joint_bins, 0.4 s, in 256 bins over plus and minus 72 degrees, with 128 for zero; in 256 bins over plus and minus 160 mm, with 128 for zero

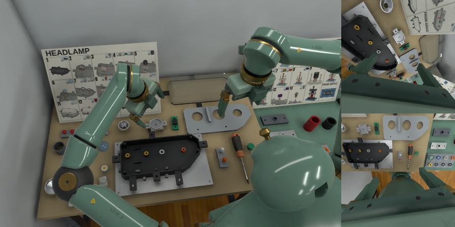R joints 154 18 -91 91 -89 128 -148, 405 -46 335, 0 0 -100, 0 -100 0, 110. L joints 122 42 -83 91 -103 108 54, 569 162 200, 7 -34 -94, 58 -75 31, 110. Torso joints 181. Base. Camera 89 314 902, 52 -24 -82, -37 -93 4

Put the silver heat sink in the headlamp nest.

130 128 128 127 128 130 127 255 127 129 131 131 126 128 130 255 124 128 128 128
